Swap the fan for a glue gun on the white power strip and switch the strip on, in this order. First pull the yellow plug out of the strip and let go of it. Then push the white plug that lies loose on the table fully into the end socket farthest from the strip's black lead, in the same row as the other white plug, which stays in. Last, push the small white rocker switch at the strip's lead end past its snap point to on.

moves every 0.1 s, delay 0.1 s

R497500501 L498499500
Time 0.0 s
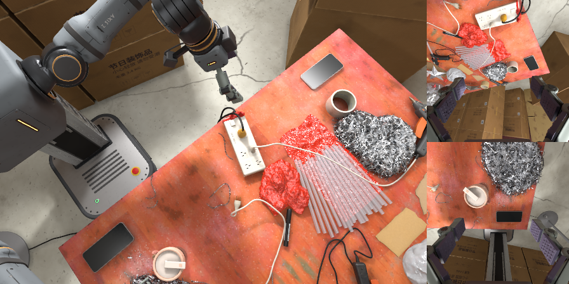C574 R453665212500600500422500437106e383632247 L510649329545589493492512599106e459644395

R497498501e501500500 L498497500e500498500
R497494501e501496500 L498494501e500495500
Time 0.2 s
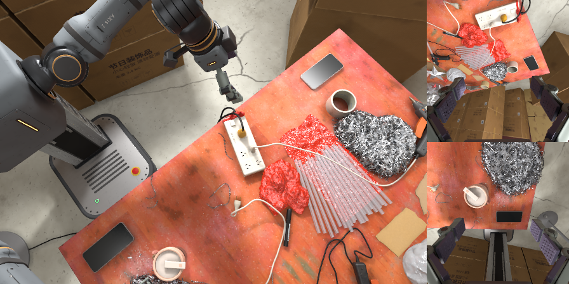C574 R453665212500600500422500437106e383632247 L510649329545589493492512599106e459643396

R497488501e500490500 L498488501e501490499
R497482501e500484500 L498481501e501483499
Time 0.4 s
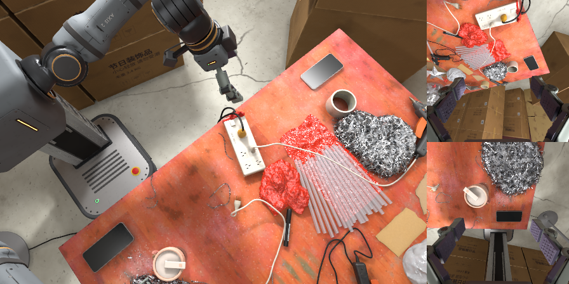C574 R453664212500600500422500437106e383631247 L510648329545589493492512599106e459642395

R497475501e501480499 L498474500e499474500
R497470500e502480498 L498469500e495463502
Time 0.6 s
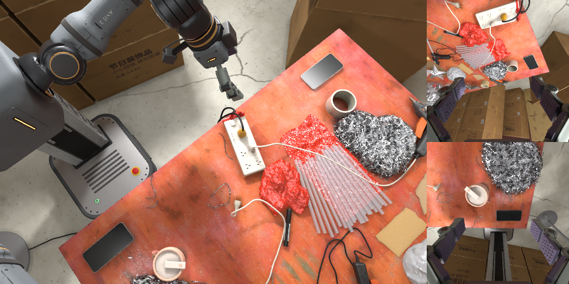C574 R453660212500600500422500437106e383627247 L510644329545589493492512599106e458638396

R497465500e503481497 L499464500e488451504
R497466500e502479497 L499465500e490454503
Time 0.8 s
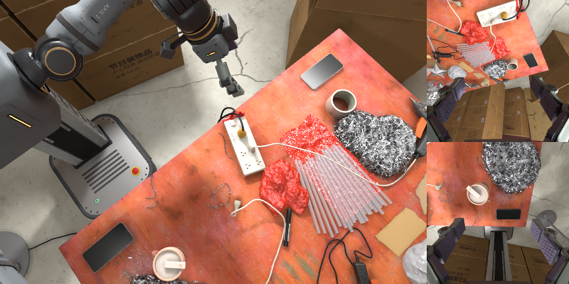C574 R453654212500600500422500437106e384623247 L510639329545589493492512599106e457631396

R497468501e501475499 L498467500e496463501
R497470501e500473500 L498469500e499469500
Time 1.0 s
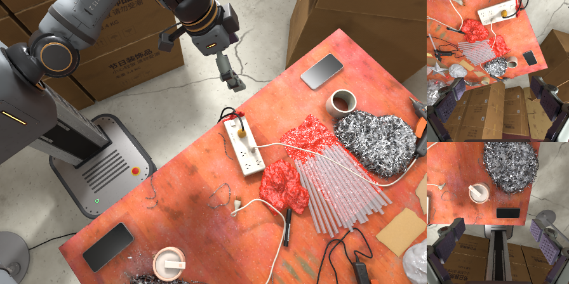C574 R453649212500600500422500437106e384619246 L510633329545589493492512599106e455623397

R498470501e500472500 L499470500e501472500
R498471501e500472500 L499470501e501472499
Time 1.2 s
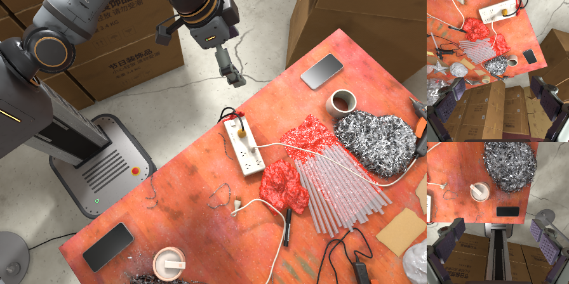C574 R453644212500600500422500437106e384614246 L510628329545589493492512599106e455618397

R497469501e500472500 L498469501e499469500
R497470501e500472500 L498469500e499469500
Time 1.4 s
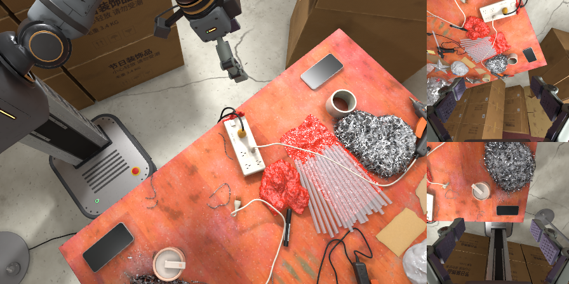C574 R453639212500600500422500437106e384609246 L510623329545589493492512599106e456613397

R497470501e500471500 L498470500e500470500
R497470501e500472500 L498470500e500470500
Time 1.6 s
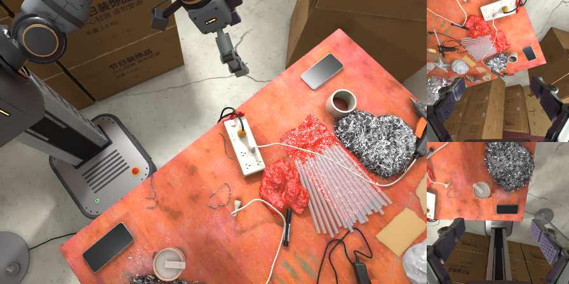C574 R453633212500600500422500437106e384604246 L510618329545589493492512599106e455608397

R497471501e500471500 L498471500e502473499
R497471501e500471500 L498470501e501473499
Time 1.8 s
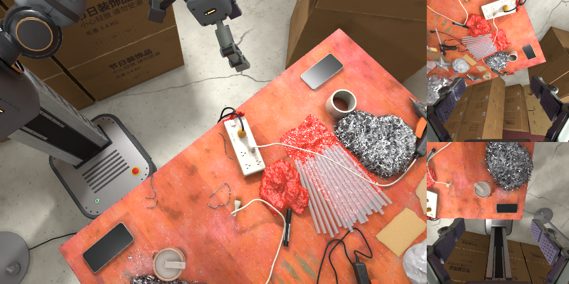C574 R453628212500600500422500437106e384599246 L510613329545589493492512599106e455603397

R497471501e500471500 L498470501e501472500
R497471500e500472500 L498470501e500471500
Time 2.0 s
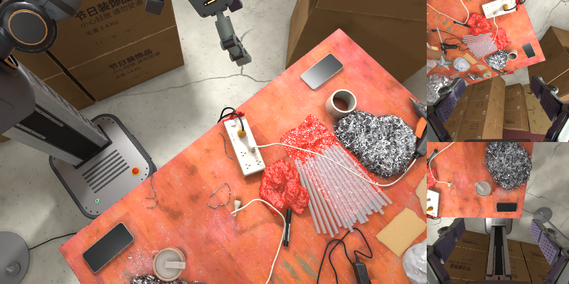C574 R453623212500600500422500437106e384594246 L510607329545589493492512599106e456599397

R497470501e500472500 L498470500e499469500
R497472500e500471500 L498471500e502474499
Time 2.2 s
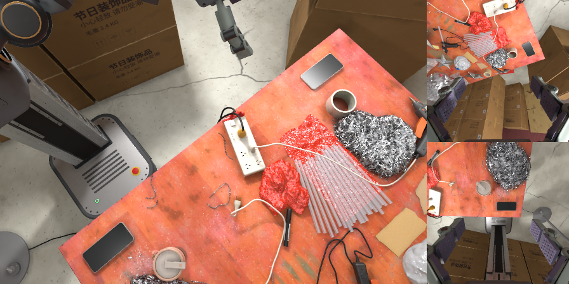C574 R453619212500600500422500437106e384589246 L510603329545589493492512599106e456594397

R497475501e499467502 L498475500e510487497
R497481501e498469503 L498481501e513496495
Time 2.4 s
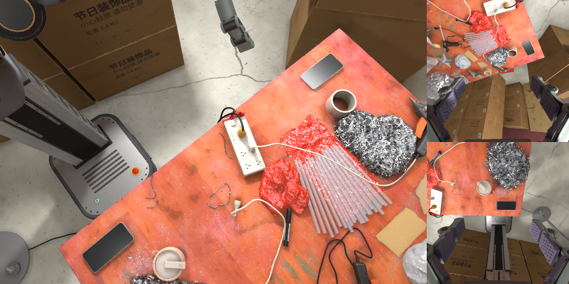C574 R453614212500600500422500437106e384584246 L510598329545589493492512599106e456590396

R497488501e498479502 L499488500e509499496
Re500492501 Le503498498
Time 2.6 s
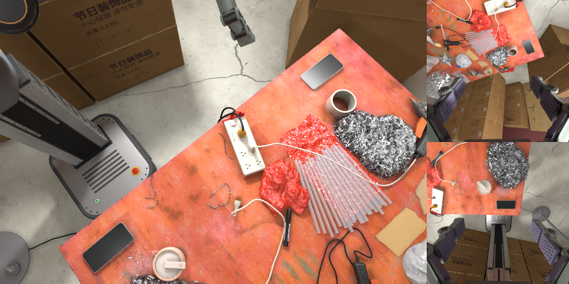C574 R453612212500600500422500437106e383579247 L510596329545589492492512599106e459590395

hold
hold
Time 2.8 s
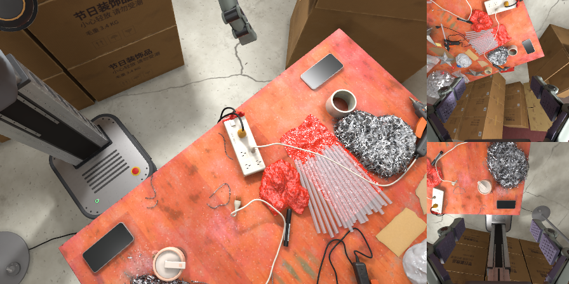C574 R453612212500600500422500437106e383578247 L511596328545589492492512599106e459590395

L497498501
hold
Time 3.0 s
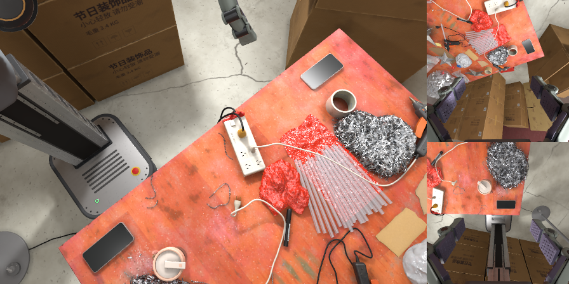C574 R453611212500600500422500437106e383578247 L510596328545589493492512599106e459590395

hold
L503508495497497502500
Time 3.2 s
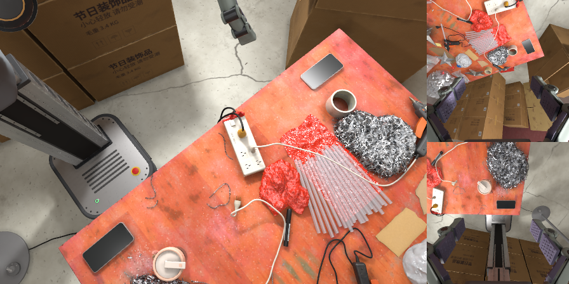C574 R453611212500600500422500437106e383578247 L510596329545589493492512599106e459590395

L508519488494494504493
L515533479491489507500e513515490
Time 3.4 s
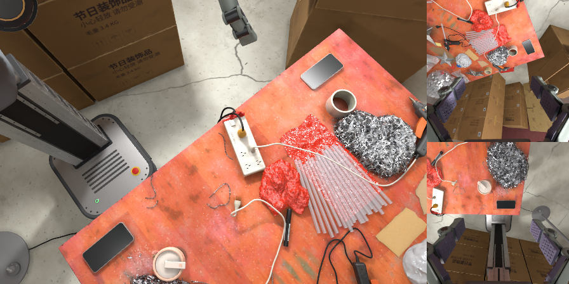C574 R453611212500600500422500437106e384578247 L511598327543590491489515598106e460592394

L519543473488486509488e512513489
L521551471487482511500
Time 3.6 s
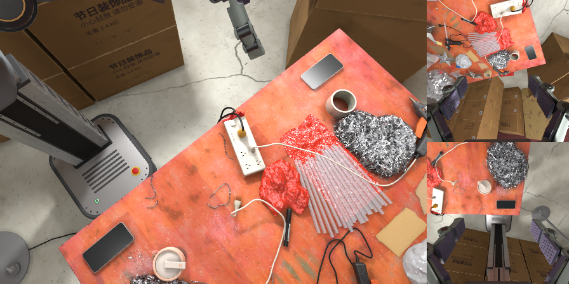C574 R453611212500600500422500437106e384579247 L515605323540591489481520596094e463594392

Re500500501 L520556472486481511496
L518558475486479512500
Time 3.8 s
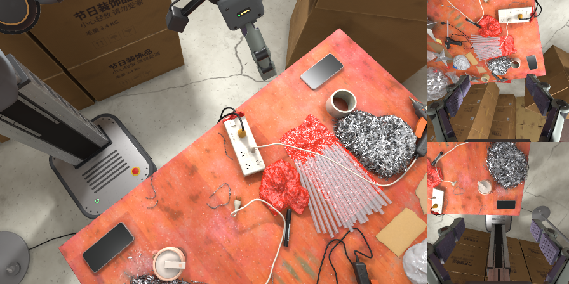C574 R454611211500600500422500437106e384580247 L519614318534593486469525592090e464596391

L516561478487479512495e512526490
L514563481488478512500e507520493
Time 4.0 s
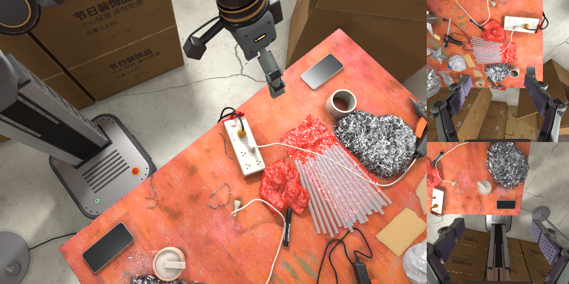C574 R453611211500600500422500437106e384579247 L522625313529594482456530585085e467601389

L512565485489477512496e506525493
L509565489490476512500e506534494
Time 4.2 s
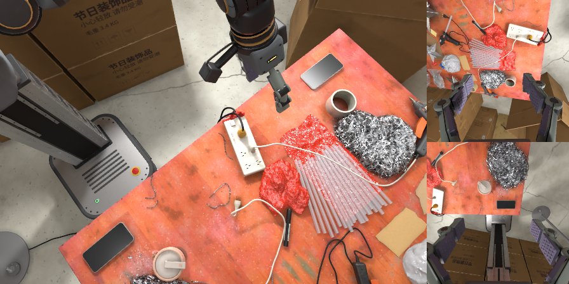C574 R454611211500600500422500437106e384579247 L525639310524595480440531574081e468604388

L506567493490475512495e502519497
L504568498491475512500e500497500
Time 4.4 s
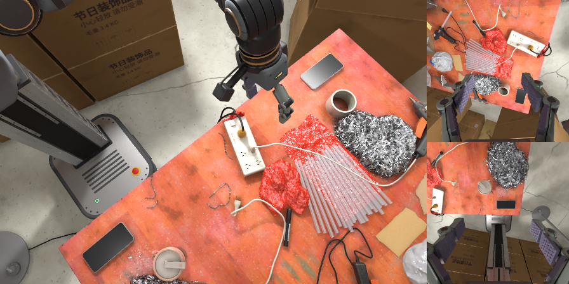C574 R453611211500600500422500437106e384579247 L526647309521595478431530566076e468609387

L502568503492474511496e499504502
L499566506493474511500e499515501
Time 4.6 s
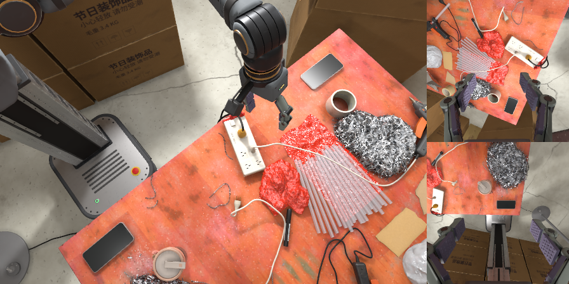C574 R454611211500600500422500437106e384579247 L528659308517596477420527553072e468608387

L497566510494474511496e499513501
Re499499501 L495566515495474510500e499506502
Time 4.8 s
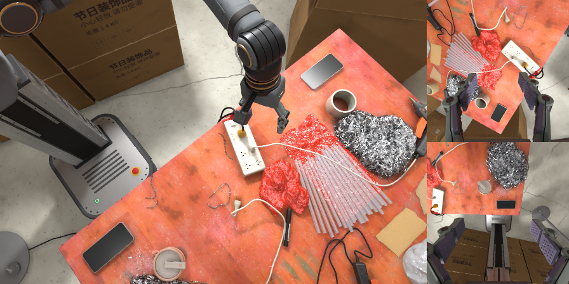C574 R453611211500600500422500437106e384579247 L528674310514596475409522536068e468611387

L494565520496474510496e498502502
L491563523496474510500e498504502
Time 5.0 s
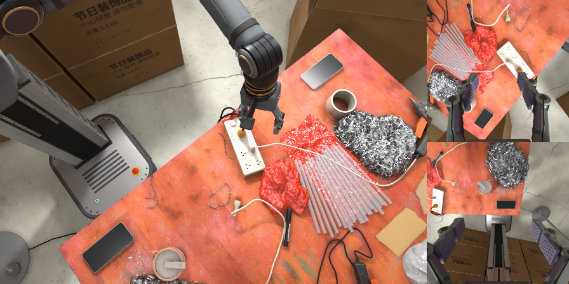C574 R454611211500600500422500437106e383579247 L527683312512596475405519524064e468611387

Re500501500 L488561527497474509496e496517505
L486560529498475509500e493522507
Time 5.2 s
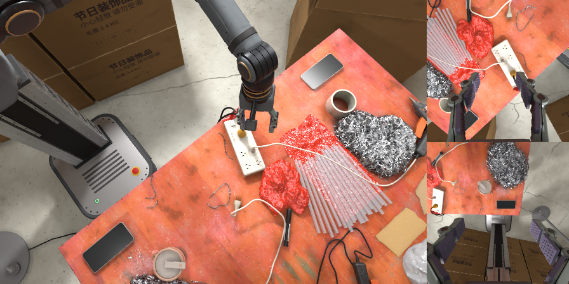C574 R453611211500600500422500437106e384579247 L526694316511596475401513509059e467613388

L484558532499475508497e490528509
L483555534499476508500
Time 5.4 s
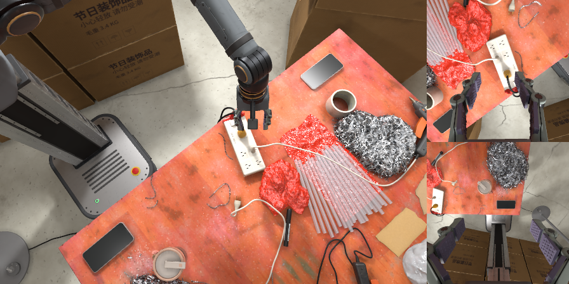C574 R453611211500600500422500437106e383578247 L524704321509596475401508494056e466617389

L483551534500477507500
L484541529500480505500
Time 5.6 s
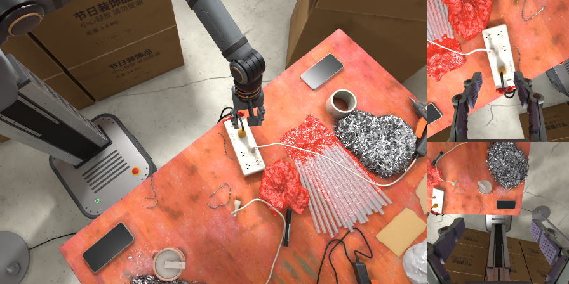C574 R453611212500600500422500437106e384579247 L521714327508597476402504480056e464621391

L487530523500485504500
L491516514500491502500
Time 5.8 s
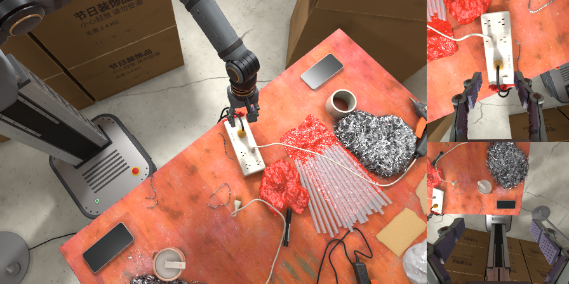C574 R453611212500600500422500437106e384579247 L519720331508597476405501470056e462624392

hold
hold
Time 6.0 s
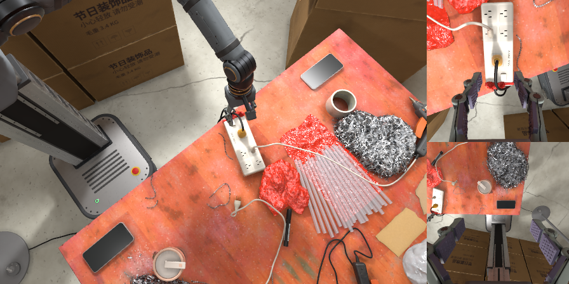C574 R453611212500600500422500437106e384579247 L519722332508597477406500467056e461625393

hold
hold
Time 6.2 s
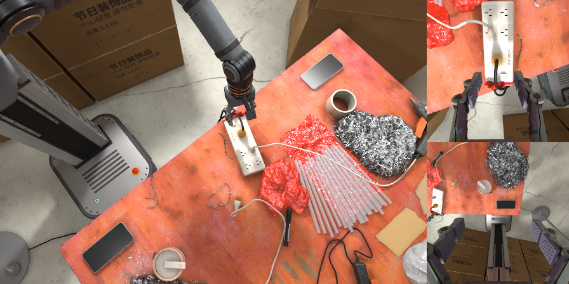C574 R453611211500600500422500437106e384579247 L519722332508597477406500467056e461625393

hold
L502507498504500501495
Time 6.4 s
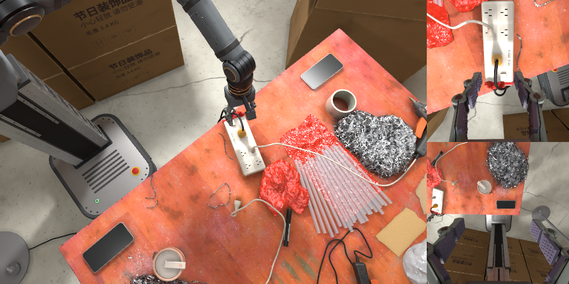C574 R453611211500600500422500437106e384579247 L519722332508597477406500467056e461625393

L504518494507500502487
L503531490510500504500
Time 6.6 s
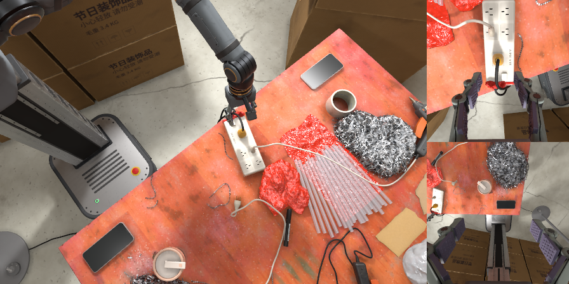C574 R453611212500600500422500437106e384579247 L520724332507598480406500467052e458635392

L502537488512500504487
L500536488512500504500
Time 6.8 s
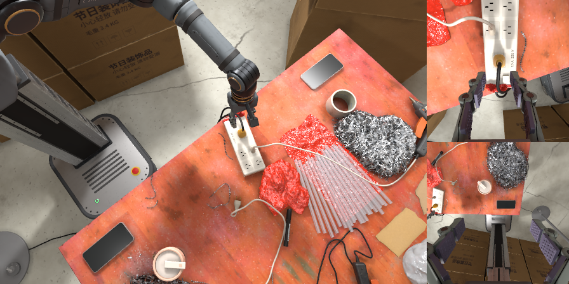C574 R453611212500600500422500437106e384579247 L521730331504599486406500467039e455649384

L499530490510500503500
L498523494
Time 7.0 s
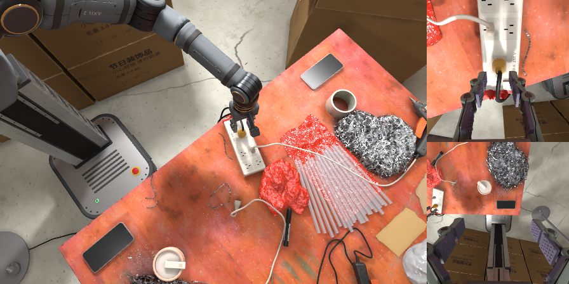C574 R454611211500600500422500437106e384579247 L521736329502600492406499467039e453657376

L498517497
L498510500502500500500
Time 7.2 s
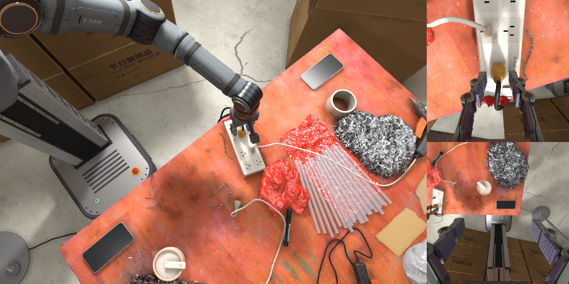C574 R453611211500600500422500437106e384579247 L521740328501600494406499467039e453660372

L499504500
hold
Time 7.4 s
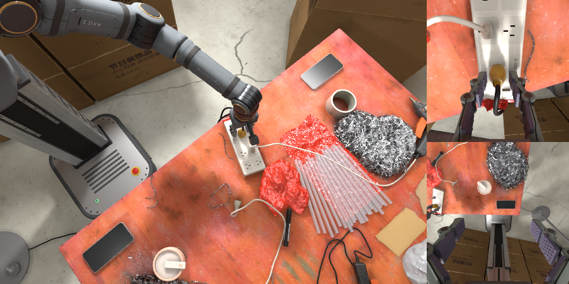C574 R453611212500600500422500437106e384579247 L521741328501600495406500467039e453661371

L499499500500500500461
hold
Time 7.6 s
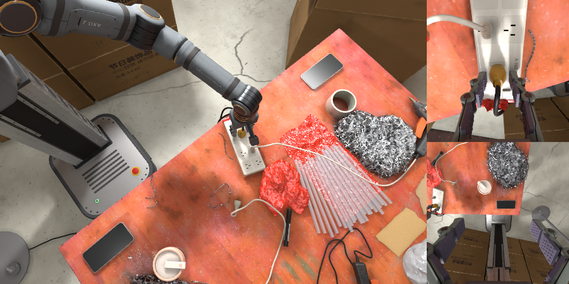C574 R453611212500600500422500437106e384579247 L521741328501600496406500467039e453661370

hold
hold
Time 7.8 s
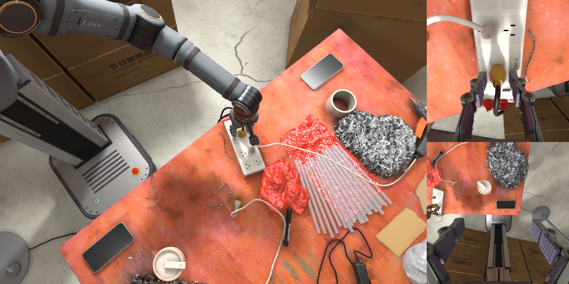C574 R453611212500600500422500437106e384579247 L521741328501600496406500467034e453661370

hold
hold
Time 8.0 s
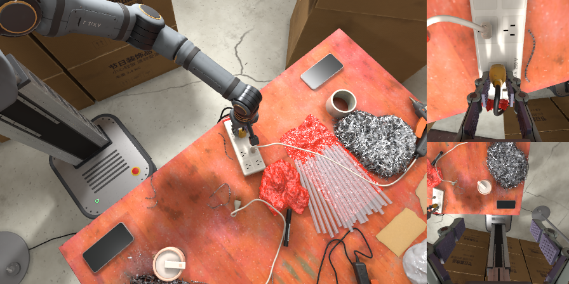C574 R453611212500600500422500437106e384579247 L521741328501600496406500467025e453661370

hold
hold
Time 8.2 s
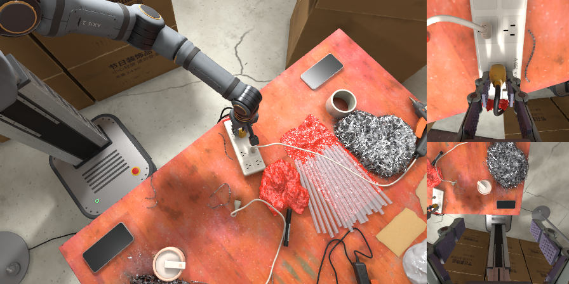C574 R453611212500600500422500437106e384579247 L521741328501600496406500467025e453661370

hold
hold
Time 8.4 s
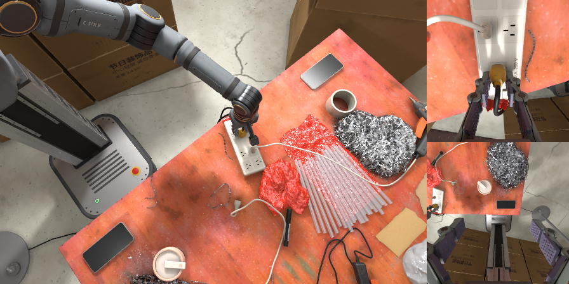C574 R453611212500600500422500437106e384579247 L521741328501600496406500467025e453661370

L499501500497500499500
L499503501495500498500
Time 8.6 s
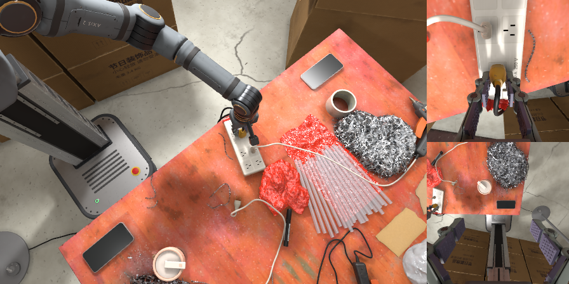C574 R453611212500600500422500437106e384579247 L521741328501600495406500467025e453661371

L498503501493500497500
L498503501491500497500
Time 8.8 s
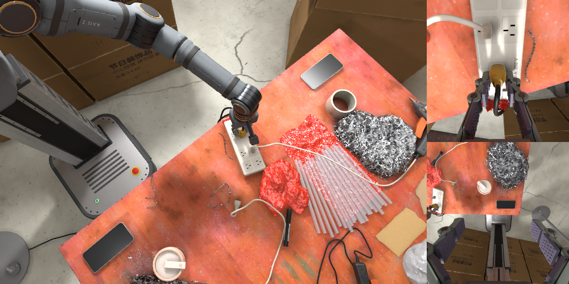C574 R453611211500600500422500437106e384579247 L521741328502600493406500467025e452660372

L498503501490500497500
L499503500490500497500
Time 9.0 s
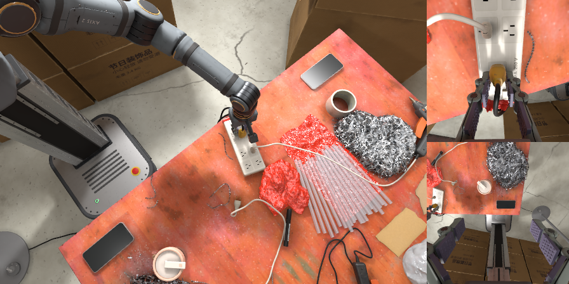C574 R453611212500600500422500437106e384580247 L520741328504599487406500467025e452659375

L499503501492500497500
L499503501493500498500
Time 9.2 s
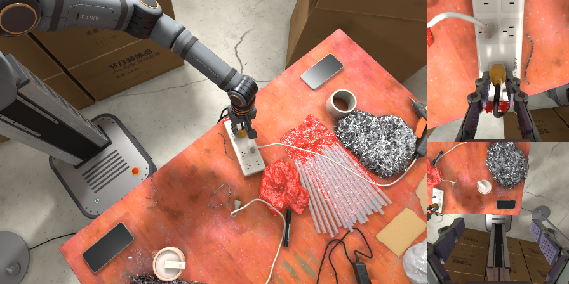C574 R453611212500600500422500437106e384580247 L520741328506598482406500467025e452657378

L499503501493500498500
L499502501494500498500
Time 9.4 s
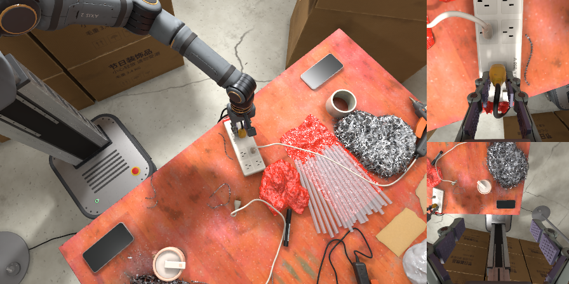C574 R453611212500600500422500437106e384580247 L520741328507597478406500467025e451656380

L499499500
L499494500499500500500
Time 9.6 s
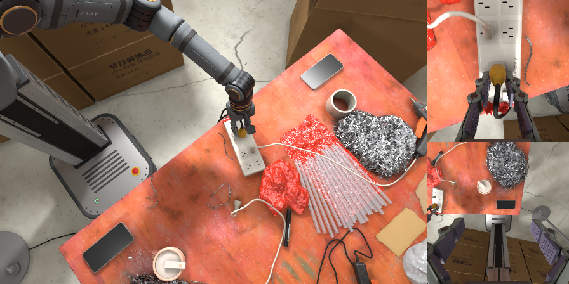C574 R453611212500600500422500437106e384580247 L520741328508597475406500467025e451655382

L499488500
L499483500
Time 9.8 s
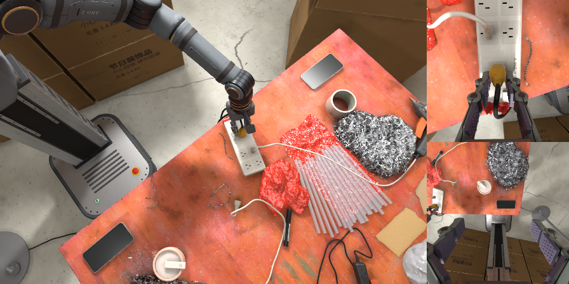C574 R454612212500600500422500437106e384580247 L521740328508597476406499467025e451654382

L498480501499500499500
L498480500
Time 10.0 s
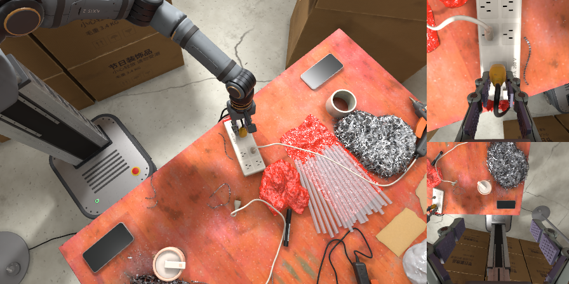C574 R454611211500600500422500437106e384580247 L521737328508597476406500467025e452652384

L498485501498501499500
hold
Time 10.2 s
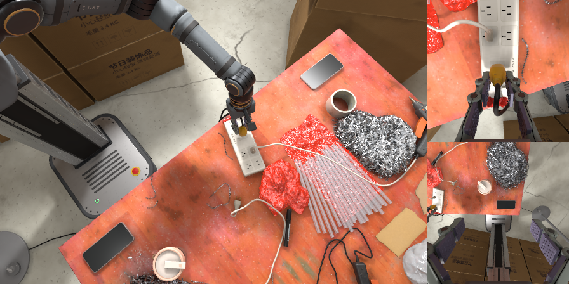C574 R453611212500600500422500437106e384580247 L520734328509596475406500467025e453649386

hold
L499498500500500500500
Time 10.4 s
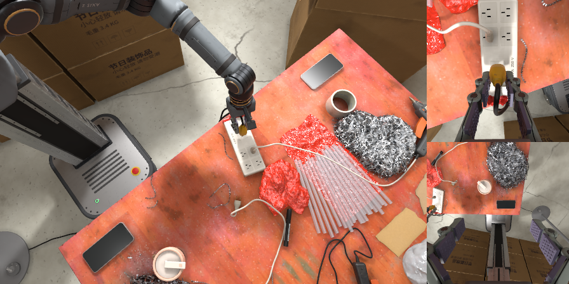C574 R453611212500600500422500437106e384579247 L520734328509596474405500468025e453648387

hold
hold
